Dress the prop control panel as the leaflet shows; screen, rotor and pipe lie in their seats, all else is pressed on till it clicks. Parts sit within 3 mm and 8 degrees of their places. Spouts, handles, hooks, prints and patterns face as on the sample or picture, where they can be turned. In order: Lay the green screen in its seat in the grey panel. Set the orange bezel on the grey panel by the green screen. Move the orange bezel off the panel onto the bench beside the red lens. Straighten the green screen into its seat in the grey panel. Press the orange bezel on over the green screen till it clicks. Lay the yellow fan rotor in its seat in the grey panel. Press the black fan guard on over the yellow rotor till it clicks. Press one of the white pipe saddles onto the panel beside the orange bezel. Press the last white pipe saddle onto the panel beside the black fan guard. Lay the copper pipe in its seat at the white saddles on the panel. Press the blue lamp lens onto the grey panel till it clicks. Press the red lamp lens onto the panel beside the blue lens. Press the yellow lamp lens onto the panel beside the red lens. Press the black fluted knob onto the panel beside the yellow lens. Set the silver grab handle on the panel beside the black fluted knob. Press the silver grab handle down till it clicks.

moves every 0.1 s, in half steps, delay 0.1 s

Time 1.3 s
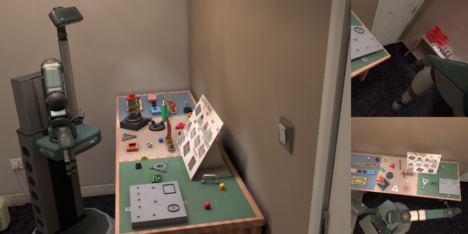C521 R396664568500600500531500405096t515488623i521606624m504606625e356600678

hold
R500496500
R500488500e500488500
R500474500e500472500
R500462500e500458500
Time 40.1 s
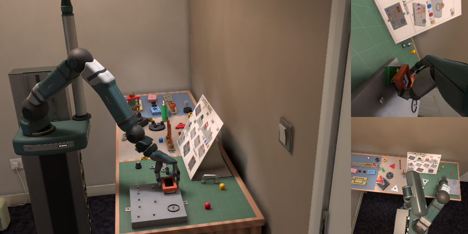C521 R485699587508590457599499516033t515513624i515577625m506545563e404579620

R498522500
R498520500
hold
hold
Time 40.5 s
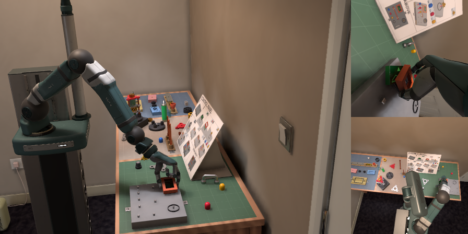C521 R485700587508590457599498516033t513513624i515577625m506545563e405580620

hold
hold
hold
R498508500
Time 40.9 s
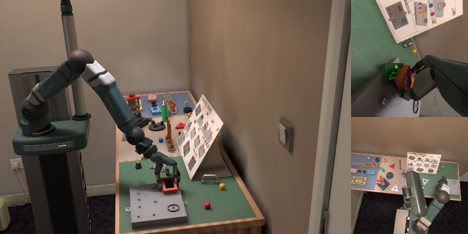C521 R485701587508590457599498516033t513513624i515577625m506545563e405581620

R498502500
R498498500
R496498501502502500500t503535491
R496502499
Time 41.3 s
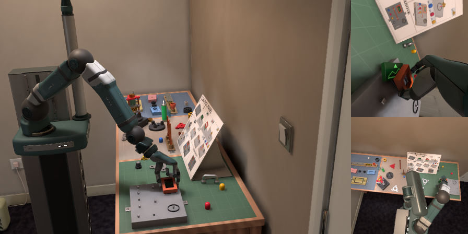C521 R485700588508590457599499516033t515513624i515577625m506545563e405580620

R498508500
R499514498
R498518500
hold
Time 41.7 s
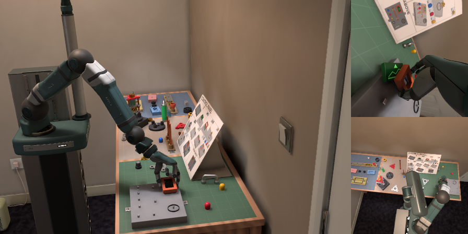C521 R485700588508590458599498515033t513513624i515577625m506545563e405580620

hold
R499516498
hold
hold
hold
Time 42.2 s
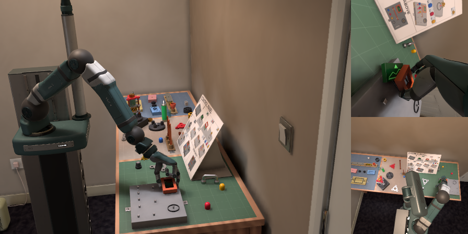C521 R485701588508590458599498515033t512513624i515577625m506545563e405580620

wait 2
R498510500t506535492
R498504500
R500504498
R500504498
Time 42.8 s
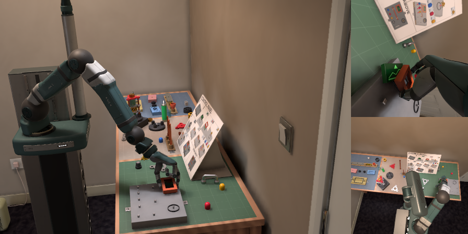C521 R485700588508590458599498515033t512513624i515577625m506545563e405580620

R500504500
R500506502
hold
R495504503
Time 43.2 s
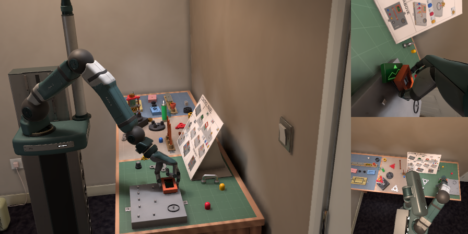C521 R485700588508590458599498515033t513513624i515577625m506545563e405580620

R494504501
R495506497
hold
R498506493
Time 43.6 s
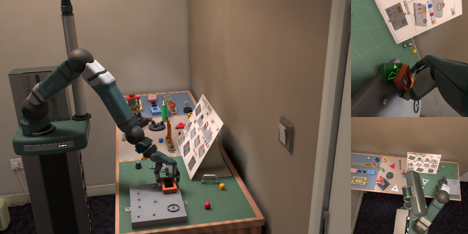C521 R485700588508590458599498515033t513513624i516577625m506545563e405580620

R499506496
R500506498
R502510500
R500514500
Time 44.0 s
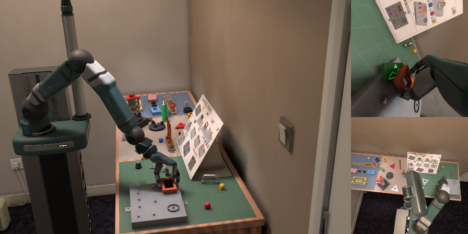C521 R485701588508590458599499515033t513513624i516577625m506545563e405580620

hold
hold
hold
hold
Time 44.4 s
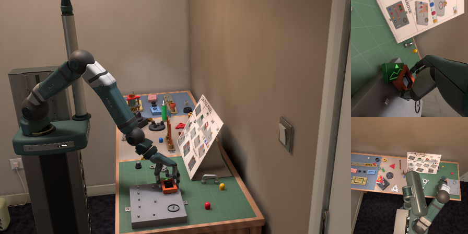C521 R485702588508590458599498515033t513513624i515577625m506545563e405581620

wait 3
R501504496
R501502494
hold
R502502499
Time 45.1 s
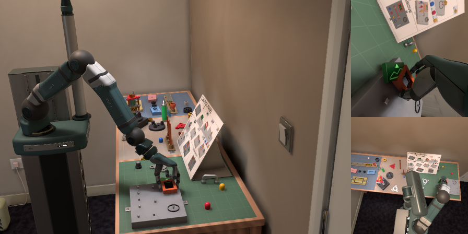C521 R485702587508590458599499515033t513513624i515577625m506545563e405581620

R504502501
R503502503
R503502505
R501500506
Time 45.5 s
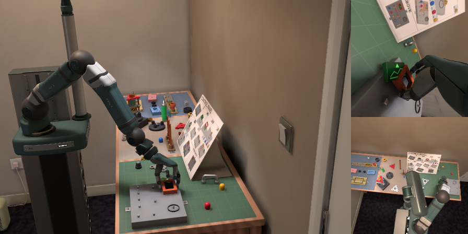C521 R485702587507590458599499515033t514513624i515577625m506545563e406581620

R499500506
R497500505
R495500505
R493500502
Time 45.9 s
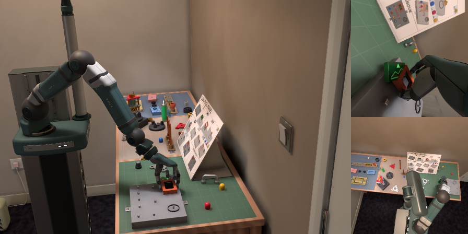C521 R485702588508590458599499515033t513513624i515577625m506545563e405581620

R494500501
R494500499
hold
R497500497
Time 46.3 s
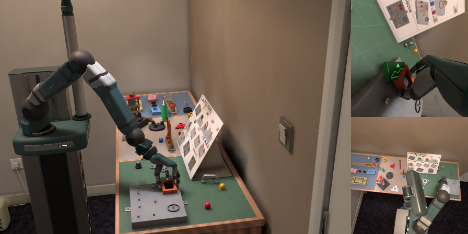C521 R485702587508590458599498515032t513514624i515578625m506545563e405581620

R499500498
R500502498
R500504502
R499504504
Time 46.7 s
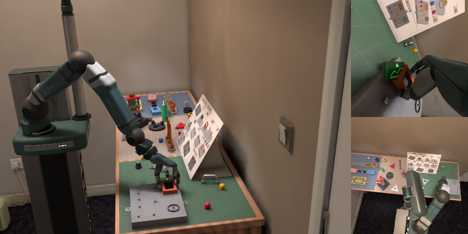C521 R485702587507590458599499515032t514514624i516578625m506545563e405581620

hold
hold
hold
hold
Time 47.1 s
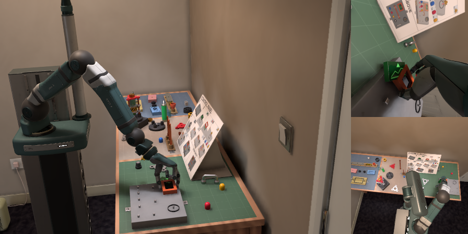C521 R485702587508590458599499515032t514514624i515578625m506545563e405581620

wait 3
R500514502
R500524502
R500534502
R500540500
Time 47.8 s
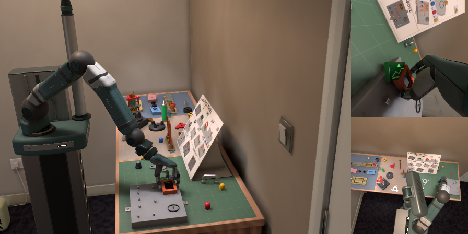C521 R485703587508590457599498515032t512514624i515578625m506545563e406582620

R498540500
R500540502
hold
hold
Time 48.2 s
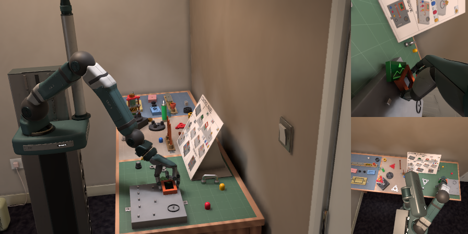C521 R485703587509590457599497515032t511514624i514577625m506545563e407583619

R500538502
R500532502
R500520502
R500510502
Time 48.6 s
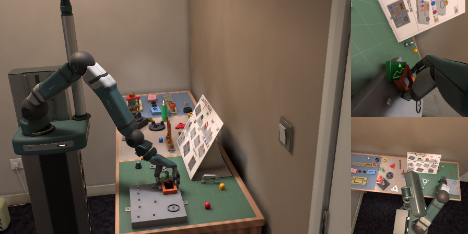C521 R485703587509590457599497515032t511514624i514578625m506545563e406582619

R500500502
R500496502
R500498502
hold
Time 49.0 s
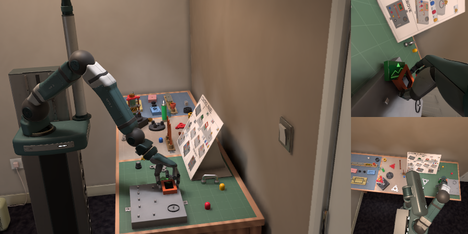C521 R485702587507590458599499515033t514514624i516578625m506545563e405581620

hold
hold
R500498502
R500496502
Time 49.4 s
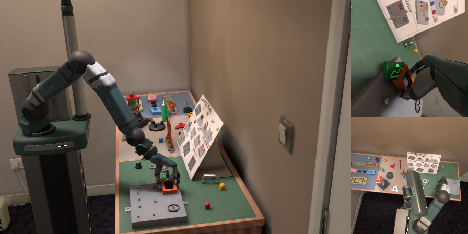C521 R485702587507590458599499515033t514514624i516577625m506545563e405581620

hold
hold
hold
R500508502
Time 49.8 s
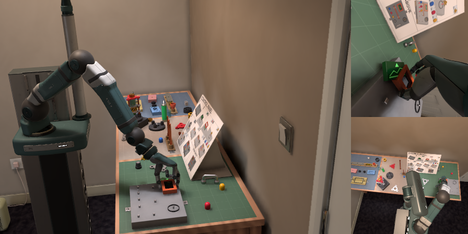C521 R485702587507590458599499515033t514513624i515577625m506545563e405581620

R500518502
R500526502
R500534502
R500540502
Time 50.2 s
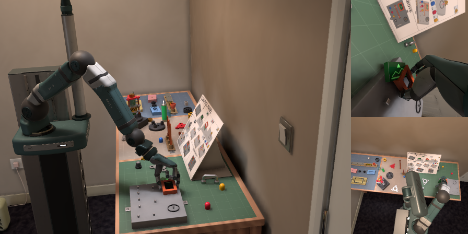C521 R485703587508590457599498515033t512514624i515577625m506545563e406582620

R500546502
R500548502
R500546502
hold
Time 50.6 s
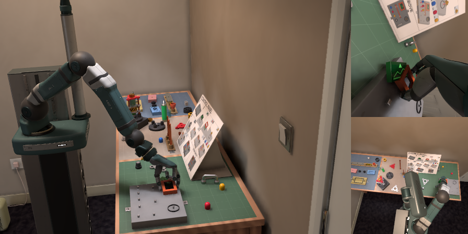C521 R485703587509590457599497515032t510514624i514577625m506545563e407583619

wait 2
R500546502
hold
R500540502
R501530502
R501522502
R500514502
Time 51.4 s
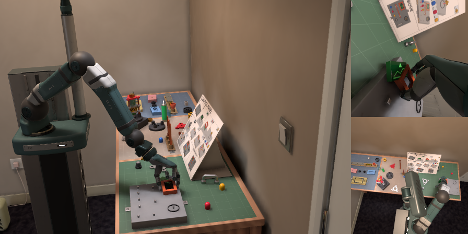C521 R485703587509590457599497515032t511514624i514578625m506545563e406582619

R500506502
R500500502
R500498502
hold
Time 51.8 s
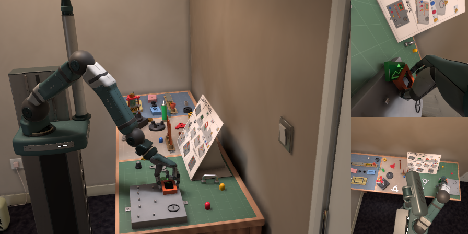C521 R485702587508590458599499515032t513514624i515578625m506545563e405581620

hold
hold
hold
R500498502
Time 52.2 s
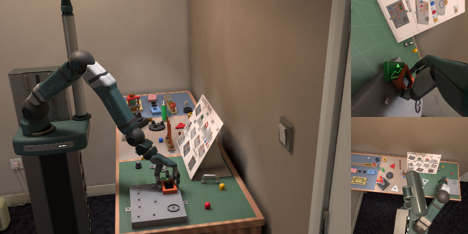C521 R485702587507590458599499515032t514514624i516578625m506545563e405581620

R500496502
R500496502
hold
hold
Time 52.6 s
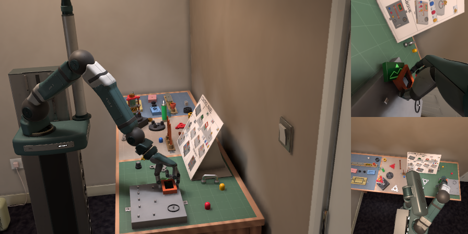C521 R485702587507590458599499515033t513514624i515578625m506545563e405581620

hold
R500498502
R500500502
R500510502
R500520502
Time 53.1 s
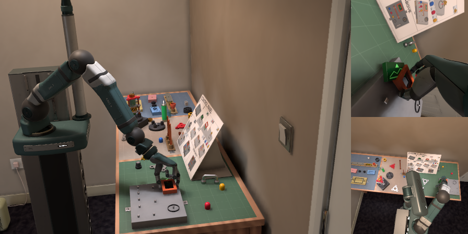C521 R485702587507590458599499515033t513514624i515577625m506545563e405581620

R500526502
R500534502
R500540502
R500546502
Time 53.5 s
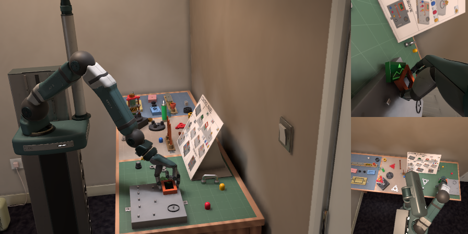C521 R485703587509590457599498515032t511514624i514578625m506545563e406582619

R500546502
hold
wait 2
R501532502
R501522502
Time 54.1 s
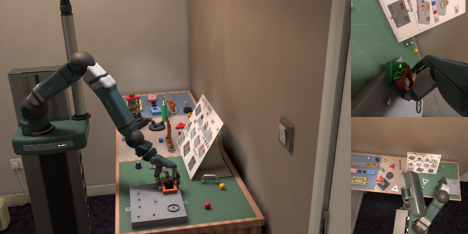C521 R485703587509590457599497515032t510514624i514578624m506545563e407583619

R501512502
R499504504
R499502504
hold
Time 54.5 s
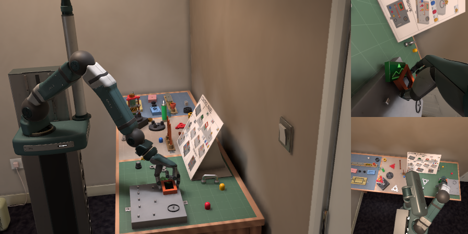C521 R485703587508590457599498515032t513514624i515578625m506545563e406582620

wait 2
Rt504533492i504467491
Rt502516498i502483498
Rt500499500i499500500
Rt500498500i500502500
Rt500496500i500504500
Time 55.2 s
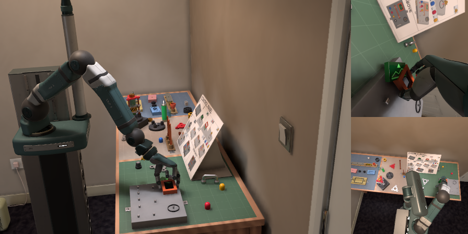C521 R485702587508590458599498515035t513512624i515579625m506545563e406581620

R500504500t501492500i500508500m500499503
Rt502493500i500508500m500500506
Rt502497500i500504500m500500506
Rm500500506
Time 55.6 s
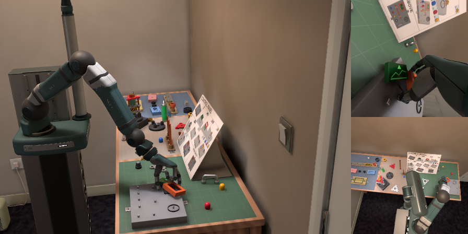C521 R485703588508590458599499515045t514505624i515587625m506544567e406582620

Ri500499500m500499505
Rt501502500m500499504
hold
hold
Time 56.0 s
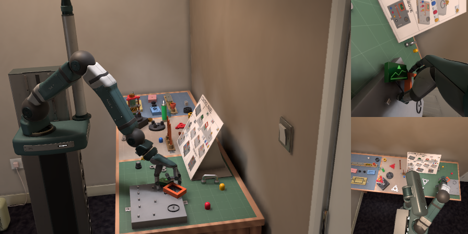C521 R485703588508590458599499515044t515506624i515587625m506543573e406582620

R500478500m500500501
R500452502
R497426514496496499500
R490420531494488499500
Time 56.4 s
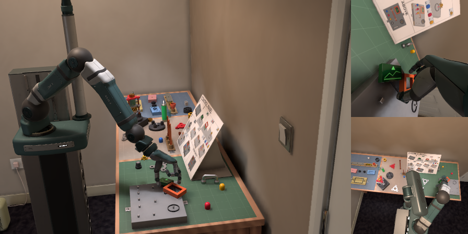C521 R485697588508590458599499515043t515507624i515587625m506543574e404579621

R488434550488480497500
R482460566484474498500
R480478573482472498500
R478486573483472496500
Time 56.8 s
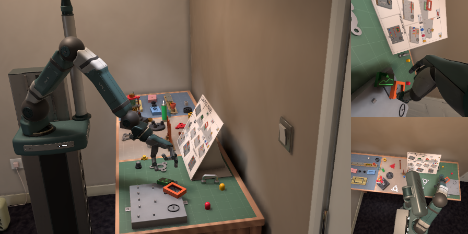C521 R482685598516586451595499530043t515507624i515587625m506543574e396569627

R481490559484476496500
R486494542488482497500
R492498523
R498500510
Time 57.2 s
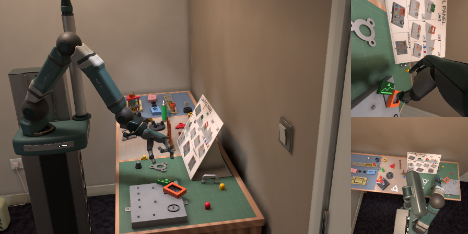C521 R479683609526580446590500544043t515507624i515587625m506543574e392565632

hold
hold
hold
B506500501
B515500503
